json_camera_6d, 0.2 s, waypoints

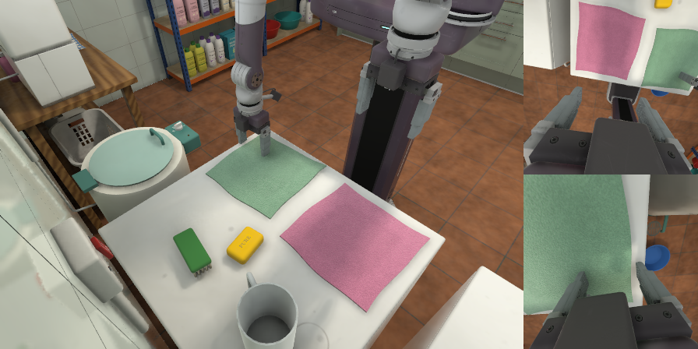R -24 -89 945, 5 71 71, -74 -45 50, 83. L 226 -103 568, 4 69 72, -69 -51 52, 94. Camera 637, -4 -69 -72
{"right": {"position": [-0.024, -0.089, 0.945], "rotation": [-0.671, 0.548, -0.500, -0.740, -0.447, 0.502], "gripper": 0.083}, "left": {"position": [0.226, -0.103, 0.568], "rotation": [-0.726, 0.514, -0.456, -0.686, -0.507, 0.522], "gripper": 0.094}}

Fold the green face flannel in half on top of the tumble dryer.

{"right": {"position": [-0.024, -0.085, 0.950], "rotation": [-0.670, 0.547, -0.502, -0.740, -0.447, 0.502], "gripper": 0.083}, "left": {"position": [0.226, -0.103, 0.568], "rotation": [-0.726, 0.513, -0.457, -0.686, -0.506, 0.522], "gripper": 0.094}}
